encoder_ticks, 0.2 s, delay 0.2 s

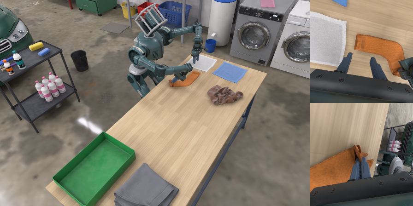R joints 93 17 -108 90 -61 105 -51, 345 -103 32, -55 -34 -76, -64 -41 65, 4. L joints 104 39 -91 104 103 -95 64, 437 147 150, 0 0 -100, -2 -100 0, 50. Torso joints 289. Base. Camera 1217 -1493 1350, -45 57 -69, 81 58 -4
3109,2238,823,3067,1355,3242,1472,4,3236,2497,1014,3235,3217,968,2781,50,289,0,0,2048

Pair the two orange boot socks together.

3113,2180,768,2977,1410,3270,1423,1,3238,2497,1015,3233,3220,965,2781,50,286,0,0,2048
